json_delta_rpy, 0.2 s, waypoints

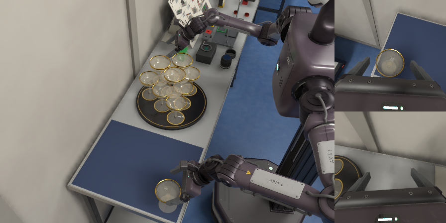R 581 -451 96, 69 5 -72, 7 -100 0, 110. L 479 353 148, 67 -1 -75, -1 -100 0, 110. Camera 443 878 1178, 7 -64 -76, -99 -11 1

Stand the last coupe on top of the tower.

{"right": {"position": {"x": -0.2, "y": -0.1, "z": 0.2}}, "left": {"position": {"x": 3.3, "y": 0.2, "z": -9.0}}}
